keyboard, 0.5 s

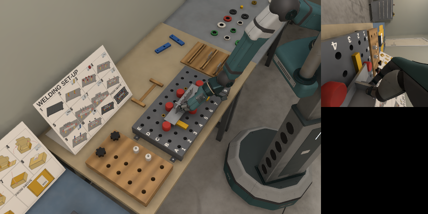R 98 1114 834, -60 73 33, -55 -8 -83, 0, tips 16 38 124, 17 54 126, 6 45 63. Base. Camera 2050, 0 80 60, 100 0 0

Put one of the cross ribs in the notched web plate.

> z7 thumb -2 -20 4 index -2 23 5 middle 0 1 1
